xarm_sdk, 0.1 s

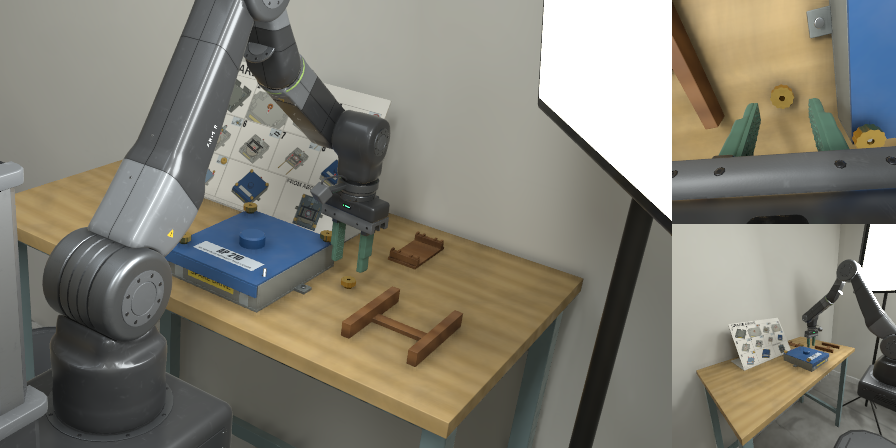R 565 -59 55, 0 0 -100, 14 99 0, 46. Base. Camera -607 -710 716, 79 46 -41, 54 -84 9
arm.set_servo_cartesian([564.8, -58.8, 55.3, 179.9, 0.3, 171.8])
arm.set_gripper_position(358)
base.move(0.0, 0.0, 0.0)

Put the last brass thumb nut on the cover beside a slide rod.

arm.set_servo_cartesian([562.7, -62.2, 36.6, 179.9, 0.2, 178.8])
base.move(0.0, -0.1, 0.0)
